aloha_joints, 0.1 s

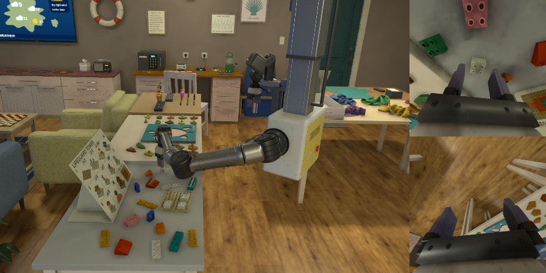R joints 107 74 -82 110 -77 111 -141, 421 -420 293, 0 0 -100, 0 100 0, 94. L joints 70 31 -66 76 70 -98 35, 626 213 54, -1 0 -100, 9 100 0, 48. Torso joints 280. Base. Camera -439 1446 832, 51 -78 -36, -83 -56 2
[1.217, 0.534, -1.156, 1.323, 1.222, -1.715, 0.614, 0.52, 1.866, 1.289, -1.429, 1.919, -1.336, 1.939, -2.461, 1.00, 0.280, 0.000, 0.000, 0.000]

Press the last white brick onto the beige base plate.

[1.215, 0.525, -1.157, 1.304, 1.215, -1.699, 0.594, 0.52, 1.866, 1.289, -1.429, 1.918, -1.336, 1.938, -2.462, 1.00, 0.280, 0.000, 0.000, 0.000]
